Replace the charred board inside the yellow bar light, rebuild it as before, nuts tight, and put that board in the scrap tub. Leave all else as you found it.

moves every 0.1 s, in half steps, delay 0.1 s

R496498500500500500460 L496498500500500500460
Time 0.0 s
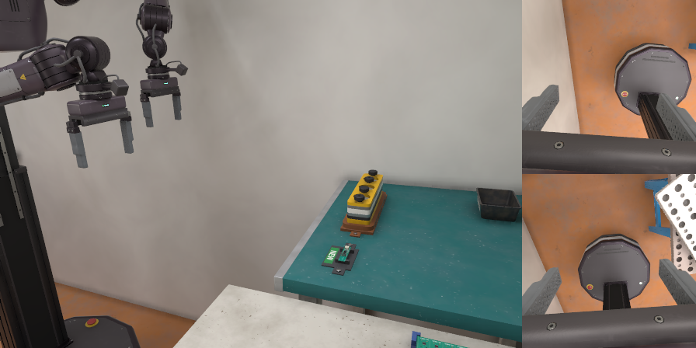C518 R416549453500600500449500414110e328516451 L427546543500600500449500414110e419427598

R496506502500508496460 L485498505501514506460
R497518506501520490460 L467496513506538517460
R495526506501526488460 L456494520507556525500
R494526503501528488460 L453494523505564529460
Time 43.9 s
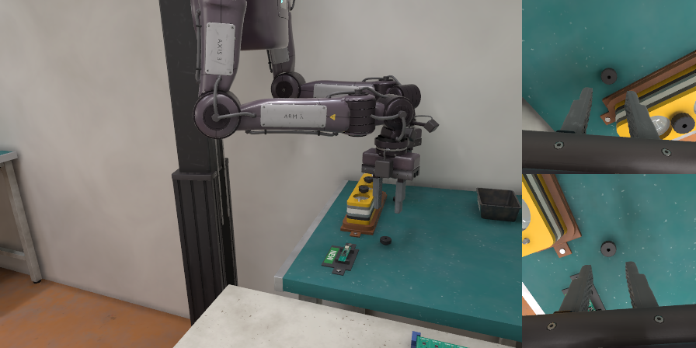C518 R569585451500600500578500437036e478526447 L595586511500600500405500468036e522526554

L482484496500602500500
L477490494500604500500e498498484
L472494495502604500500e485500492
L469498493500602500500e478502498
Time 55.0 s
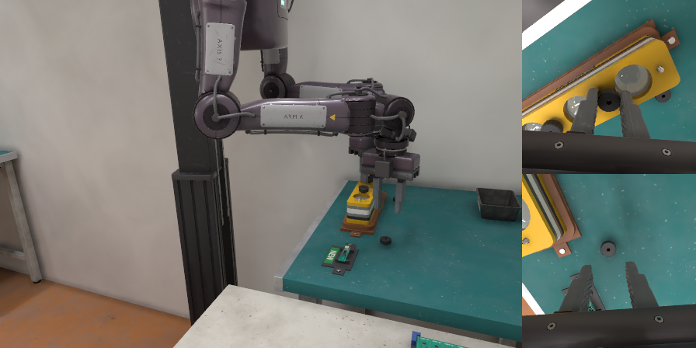C518 R569585451500600500578500437036e479526447 L572587505500600500584500554024e513527559

L498500500498390500500
L498500500498388500500
L498500500500388500500
L498500500500390500500
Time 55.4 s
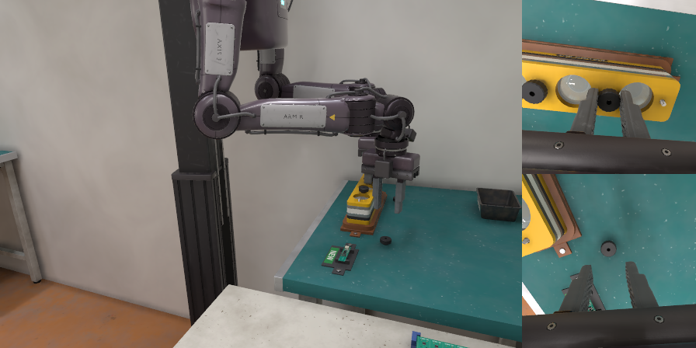C518 R569585451500600500578500437036e479526447 L572587505500600500517500599024e508526562

L498500500500390500500
L498500500500390500500
L498500502500390500500
L498500502500390500500
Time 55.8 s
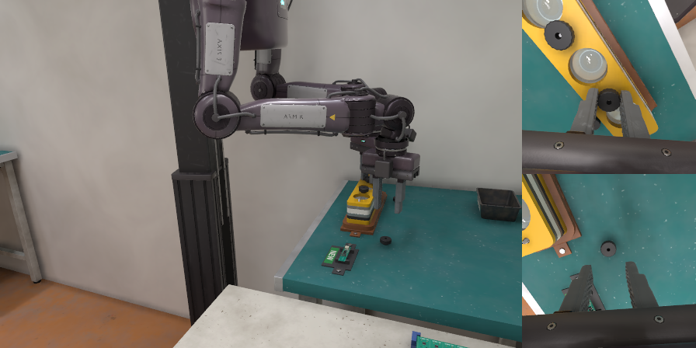C518 R569585451500600500578500437036e479526447 L572587505500600500437500577024e506526564

L498500502500390500500
L498500502500390500500
L496500502500392500500
L496500502500392500500
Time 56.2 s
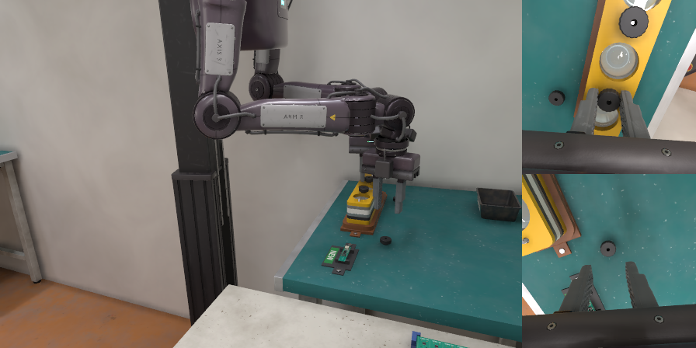C518 R569585451500600500578500437036e479526447 L573587505500600500400500503024e505526565

L496500502500390500500
L496500502500390500500
L496500502500392500500
L496500502500392500500
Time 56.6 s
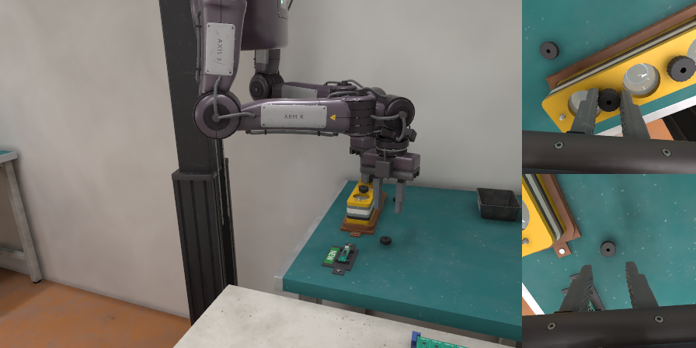C518 R569585451500600500578500437036e479526447 L573587505500600500432500427024e505526565

L496500500500390500500
L496500500502390500500e520502482
L496500500500390502500
L496500500500392502500
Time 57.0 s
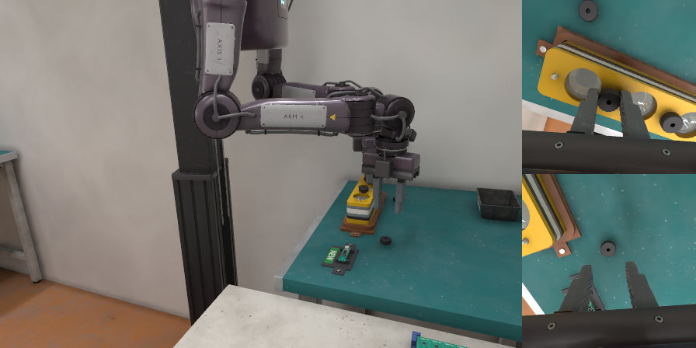C518 R569585451500600500578500437036e479525447 L573587505500600500510500401024e508526562

L496500500500392500500
L496500500500392500500
L496500500500392500500e514502481
L496500500500390500500e507502489
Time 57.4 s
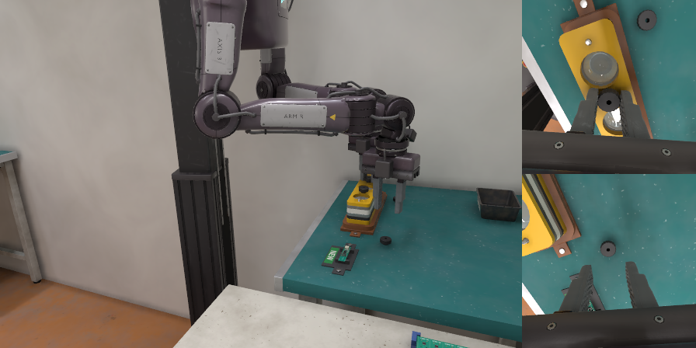C518 R569585451500600500578500437036e479525447 L573587505500600500581500441024e512526558

L496500500500390500500e500500496
L496500500500390500500e498500498
L496500500500390500500e498500498
L496500500500392500500e498502498
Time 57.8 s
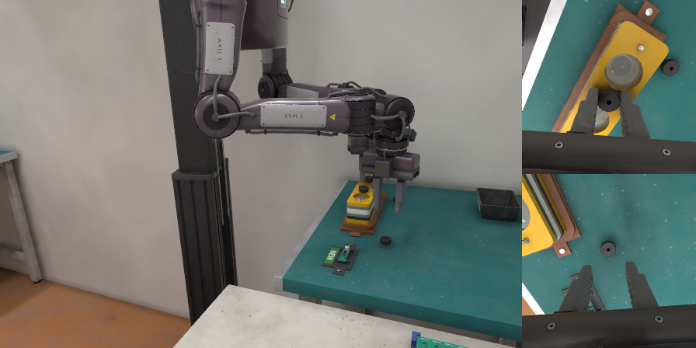C518 R569585451500600500578500437036e478525447 L573587505500600500599500512024e512526558

L496500500500390500500e500502496
L496500500500398500512e500502496
L498500500500438500500
hold
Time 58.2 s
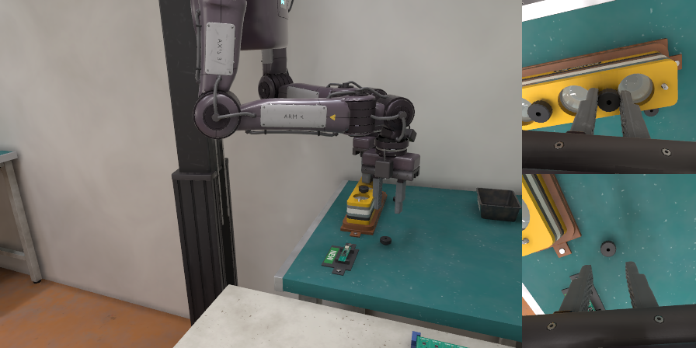C518 R569585451500600500578500437036e479526447 L572587505500600500554500584024e512526558

L498500500500498500500
hold
hold
L498498500500508500500
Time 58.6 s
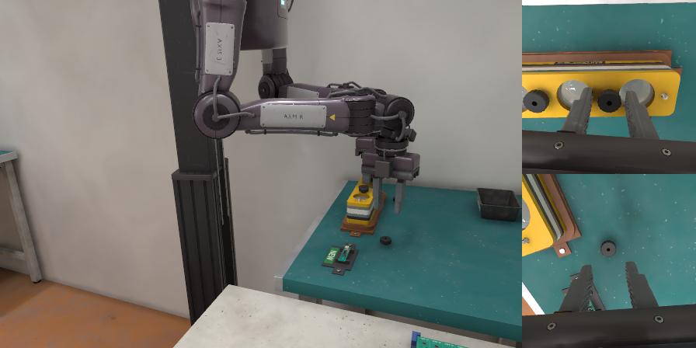C518 R569585451500600500578500437036e479526447 L572587505500600500550500586036e512526557

L498498500500548500500
L500498502498590498500
L500498502498606500500
L498498502500610500500
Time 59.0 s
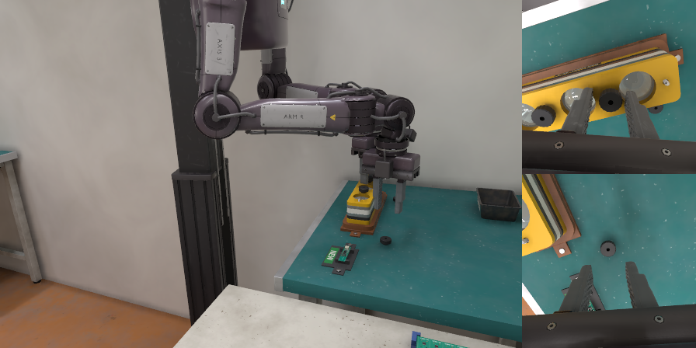C518 R569585451500600500578500437036e479526447 L572587505500600500584500554036e510526560

L498498502500610500500
L500500500500610500500
L500500500498610500500
L498498500498608500500
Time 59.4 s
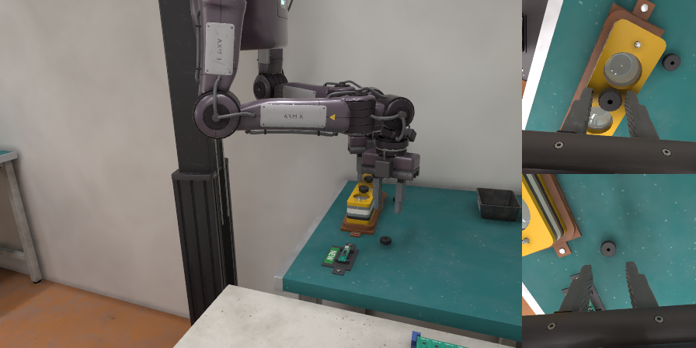C518 R569585451500600500578500437036e479526447 L572587505500600500596500472036e507526564

L498498500500608500500
L498500502500610500500
L498500502500610500500
L498498500500608500500
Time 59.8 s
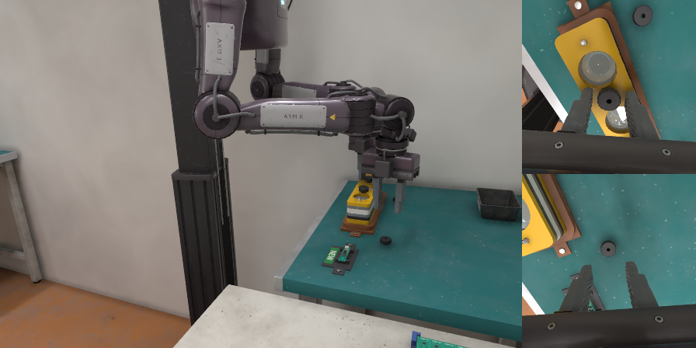C518 R569585451500600500578500437036e479526447 L572587505500600500542500409036e505526565

L498498500500608500500
L498500500500610500500
L498500500500610500500
L498498502500610500500
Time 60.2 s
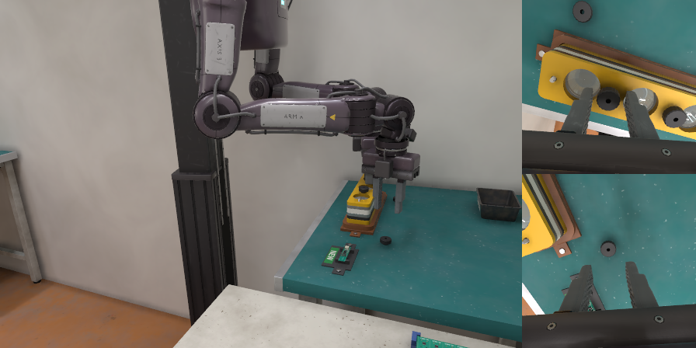C518 R569585451500600500578500437036e479526447 L572587505500600500460500409036e505526565

L500498502500608502500
L500500500500608502500
L498500500500610500500
L498498500500608500500
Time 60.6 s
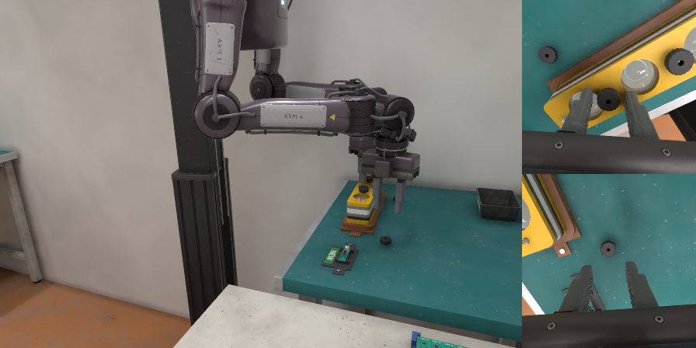C518 R569585451500600500578500437036e479526447 L572587505500600500405500470036e507526563

L498498500500608500500
L498500500500610500500e524502482
L498498502500610500500
L498498502500608500500
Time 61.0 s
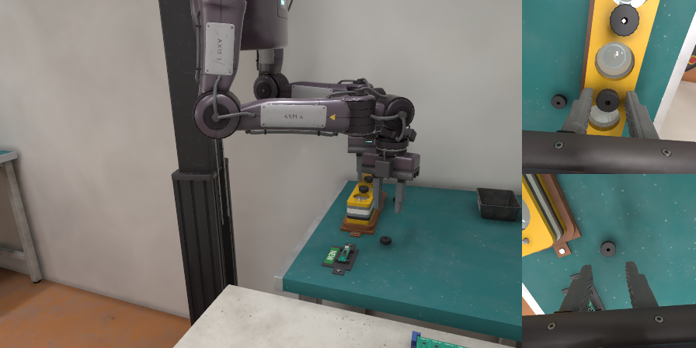C518 R569585451500600500578500437036e479526447 L572587505500600500414500552036e511526560

L498500500500610500500e517500490
L498500500500610502500e507500493
L498498502500608500500e502498496
L498498502500608500500e502500498
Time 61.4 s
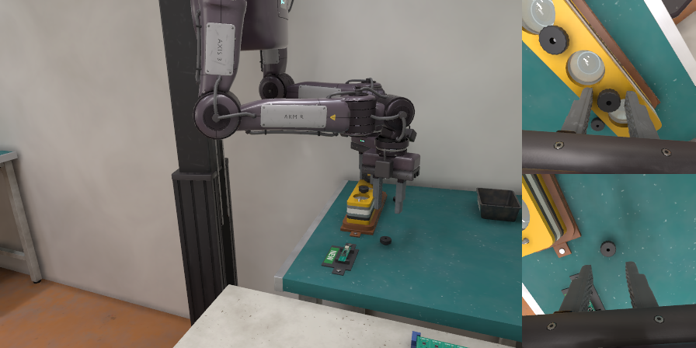C518 R569585451500600500578500437036e479526447 L572587505500600500472500596036e513526559

L498500500500610500500e502500498
L498500500500610500500e502500500
L498498500500610500500e502500500
L498498500500602500479e502500498
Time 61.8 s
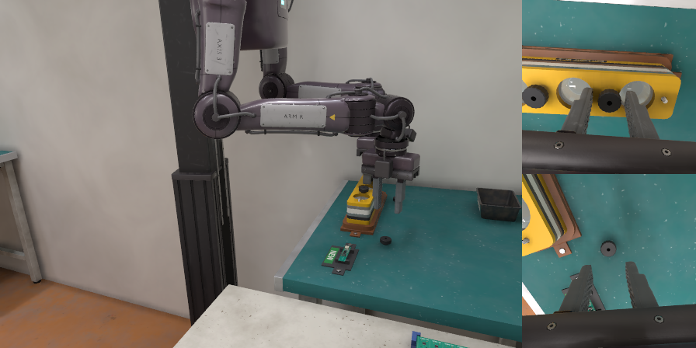C518 R569585451500600500578500437036e479525447 L572587505500600500562500579036e513526559

L498500502500564500500
hold
hold
L498498500
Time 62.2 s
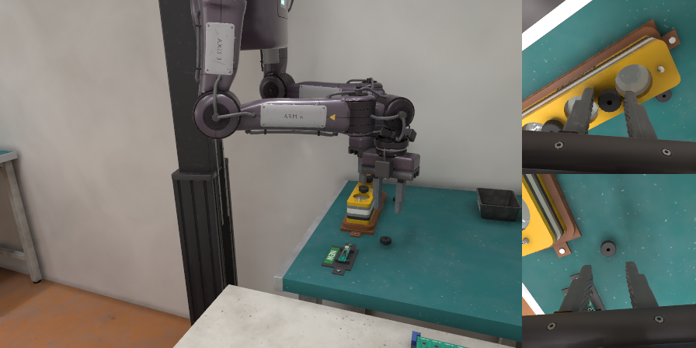C518 R569585451500600500578500437036e479525447 L572587505500600500587500549024e514526559

hold
hold
hold
L498498500500454500500
L498498500500406500500
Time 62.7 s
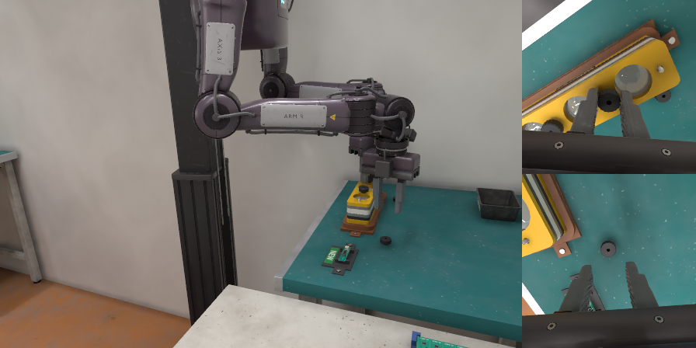C518 R569585451500600500578500437036e479525447 L572587505500600500579500561023e513526559

L498498500500390500500
L498498500500390500500
L498498500500390500500
L498498500500388500500
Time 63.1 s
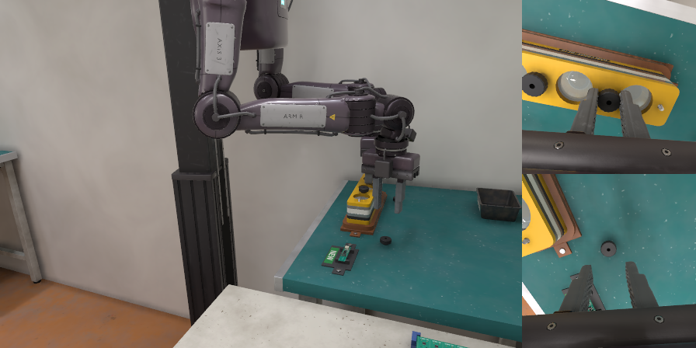C518 R569585451500600500578500437036e479525447 L572587505500600500506500600023e508526562

L498498500500390500500
L498498502500392500500
L498498502500390500500
L498498502500390500500
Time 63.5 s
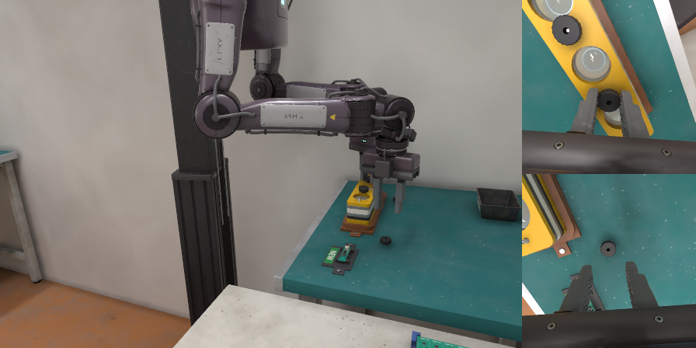C518 R569585451500600500578500437036e479525447 L572587505500600500429500570023e505526564

L498498502500392500500
L498498502500392500500
L498498502500390500500
L496498502500390500500
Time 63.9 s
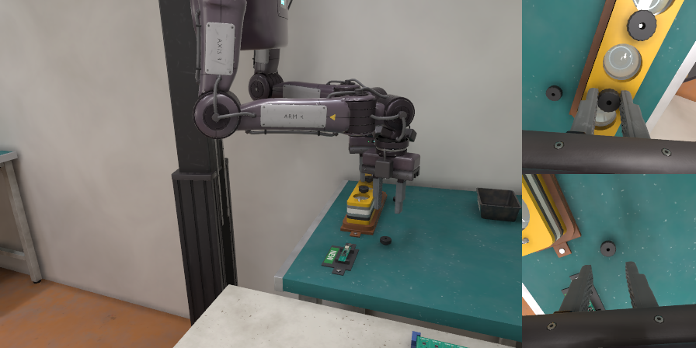C518 R569585451500600500578500437036e479525447 L573587505500600500400500493023e505526565

L496498502500390500500
L496498502500390500500
L496498502500392502500
L496498500500392502500
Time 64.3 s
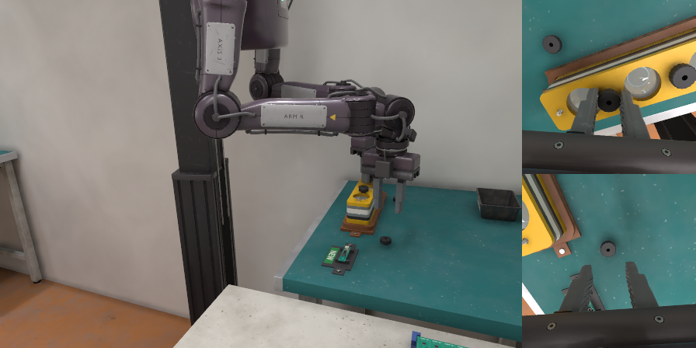C518 R569585451500600500578500437036e479525447 L573587505501600499440500420023e505526565

L496498500500390502500
L496498500500390502500e520504482
L496498500500392502500
L496498500500392502500
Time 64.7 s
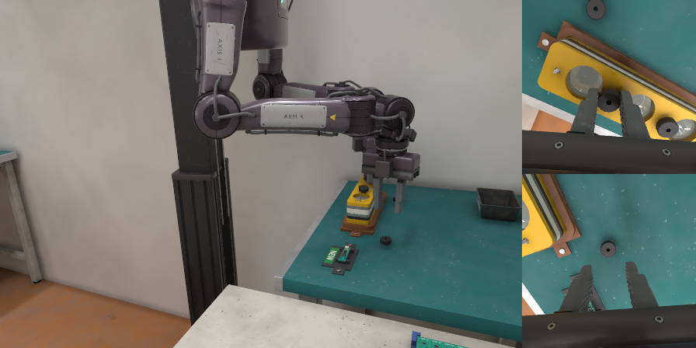C518 R569586451500600500578500437036e478526447 L573587505500600500520500402023e509526562

L496498500500390500500
L496498500500390500500
L496498500500390500500
L496498500500390500500e507500489
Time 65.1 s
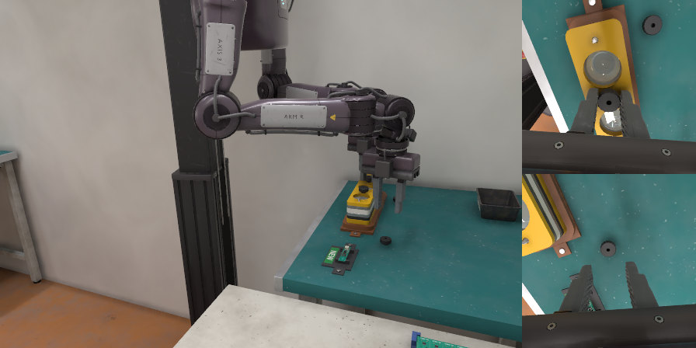C518 R569585451500600500578500437036e478526447 L573587505500600500587500451023e512527558

L496498498500390502500e500498498
L496498500500392500500e498500498
L496498500500392500500e500502498
L496498498500390500500e502502498
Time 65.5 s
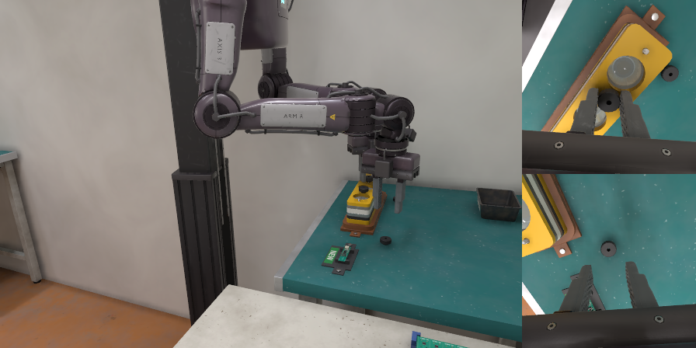C518 R569586451500600500578500437036e478525447 L572587505500600500594500533023e512526558

L496498500500392500500e502502498
L498498500500398500512e500502498
L498498500500438500500
L498498500500480500500
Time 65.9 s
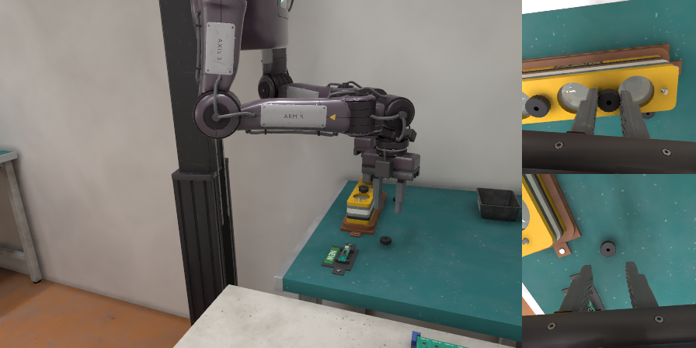C518 R569585451500600500578500437036e478525447 L572587505500600500552500585023e512526558

hold
hold
hold
L500500500500508500500
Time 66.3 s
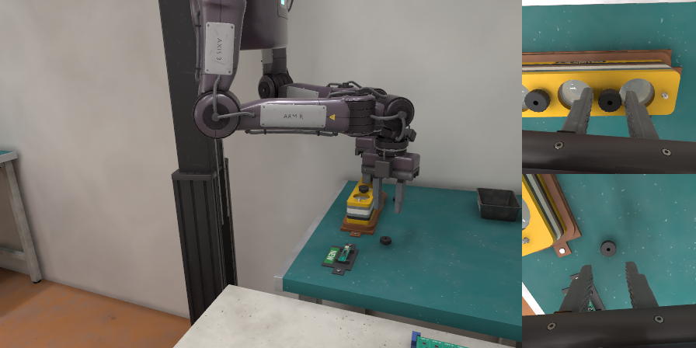C518 R569585451500600500578500437036e479525447 L572587505500600500551500586035e512526558

L498500500500548500500
L498500502500590500500
L498498502500606500500
L498498502498608500500
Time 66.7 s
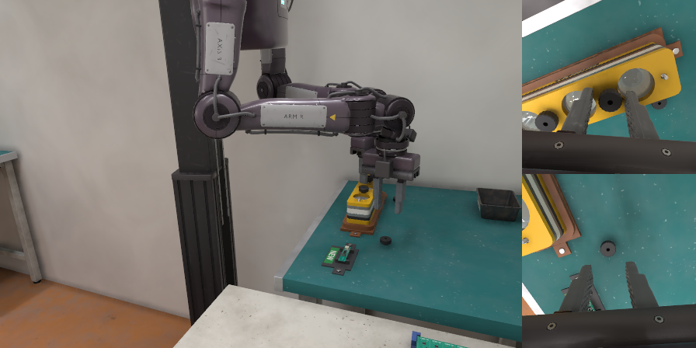C518 R569585451500600500578500437036e479525447 L572587505500600501589500545035e510526561

L498498502498608500500
L500498502500610500500
L500498500500610500500
L498500500498610500500
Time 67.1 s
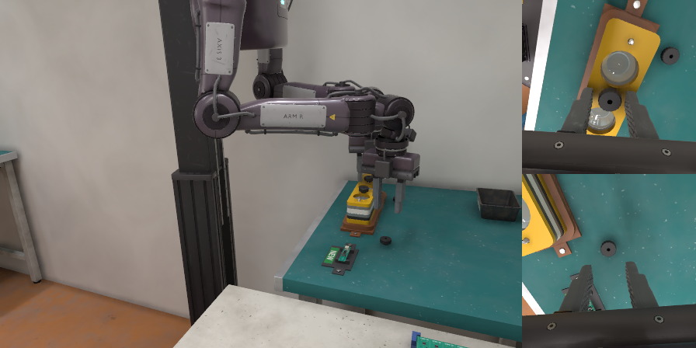C518 R569585451500600500578500437036e479525447 L572587505500600501593501462035e507526564

L498500500498608500500
L498498500500608500500
L498498502500610500500
L498500502500608500500
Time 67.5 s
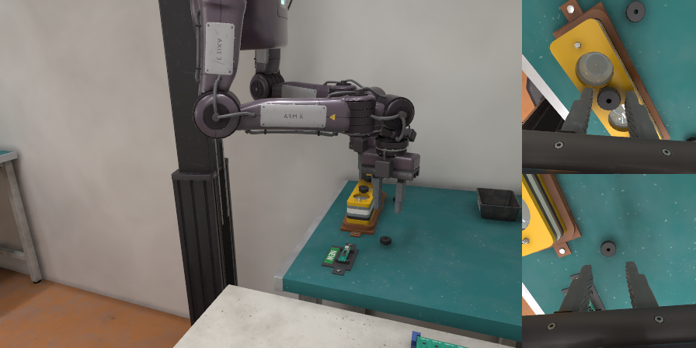C518 R569585451500600500578500437036e479525447 L572587505500600500532500405035e505526565

L498500500500608500500
L498498500500610500500
L498498500500610500500
L498498500500608500500
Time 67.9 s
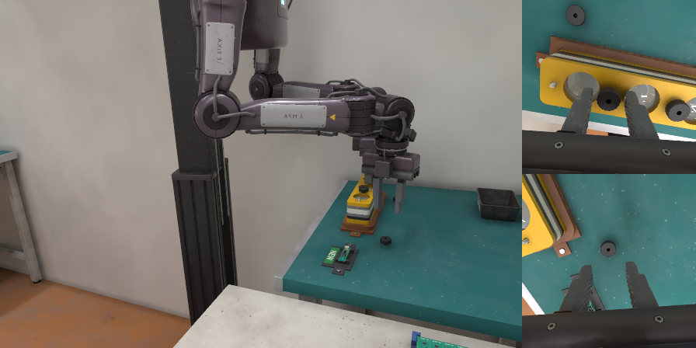C518 R569585451500600500578500437036e479525447 L572587505500600500450500413035e505526565

L500500502500608500500
L498500502500608500500
L498498500500610502500
L500498500500610500500
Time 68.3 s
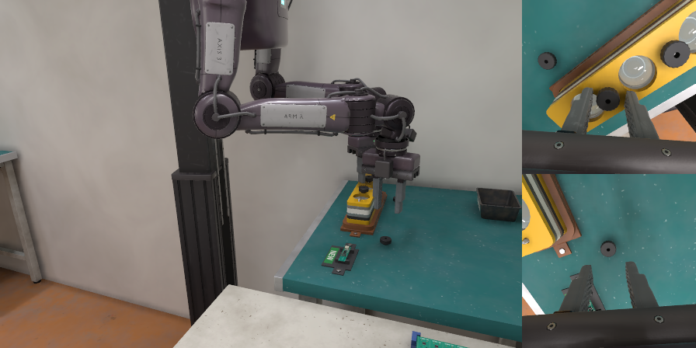C518 R569585451500600500578500437036e479525447 L572587505500600500402500480035e506526563

L500500500500610500500
L498500502500608500500
L498498500500608500500e526502481
L498498500500610500500
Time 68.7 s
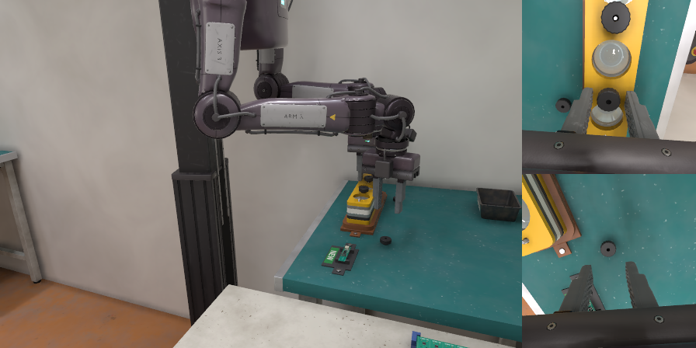C518 R569585451500600500578500437036e479525447 L572587505500600500420500561035e511526560

L498500502500608500500e517502488
L496500500500608500500e505500494
L498498500500610500500e500500496
L498498500500610500500e500500496
